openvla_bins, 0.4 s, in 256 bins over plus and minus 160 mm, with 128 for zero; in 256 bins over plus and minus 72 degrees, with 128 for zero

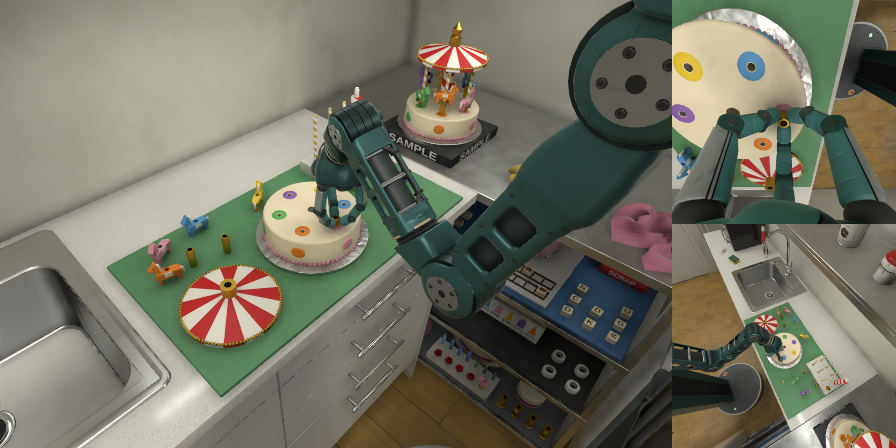R 1 -13 850, -3 75 66, 27 64 -72, 11, tips 0 -14 152, 12 7 153, -12 7 153. Base. Camera 654, 2 -75 -66

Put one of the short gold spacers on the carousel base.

128 129 129 128 128 128 23 128 124 130 135 132 131 121 132 131 128 128 128
